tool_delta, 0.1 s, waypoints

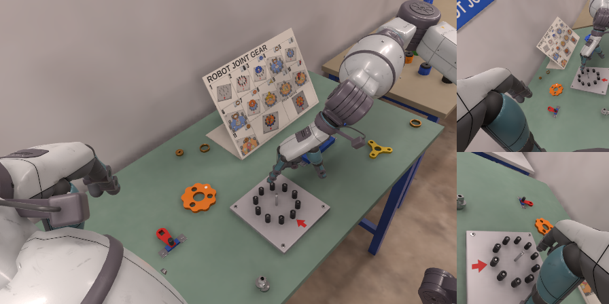R 120 719 620, 0 100 1, -100 0 -4, 85, tips 21 -14 152, 21 129 153, 9 54 93. L -197 342 228, 0 100 0, 8 0 -100, 119, tips 21 14 152, 30 -130 154, 6 -130 154. Base. Camera 820, -7 70 71, 100 9 0

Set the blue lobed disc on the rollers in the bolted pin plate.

R374414511500500500496t500503501i500498501m499500500 L501500500500501499500t500500500 B500500500
